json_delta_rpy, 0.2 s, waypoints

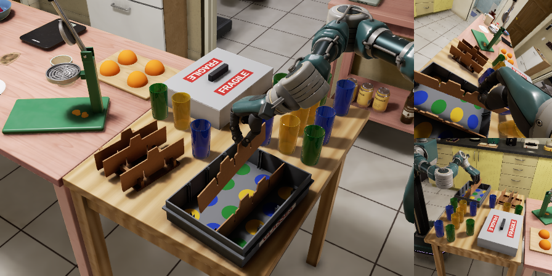R 466 -14 164, 10 7 -99, 98 -17 9, 0, tips 13 39 124, 23 50 125, 6 51 126, -9 41 57, -21 38 54. Camera 130 726 832, 39 -67 -63, -87 -50 0

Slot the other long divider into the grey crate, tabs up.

{"arm": {"position": {"x": 2.7, "y": 0.2, "z": -2.4}, "rotation": {"roll": 4.5, "pitch": -1.2, "yaw": -1.6}, "grip": 0.01, "thumb": {"thumb_x": 4.6, "thumb_y": 30.0, "thumb_z": -14.7}, "index": {"index_x": -3.8, "index_y": -15.4, "index_z": -7.9}, "middle": {"middle_x": -1.4, "middle_y": -15.0, "middle_z": -9.8}, "ring": {"ring_x": -0.1, "ring_y": 0.1, "ring_z": -0.4}, "little": {"little_x": 0.6, "little_y": 0.0, "little_z": 0.5}}}
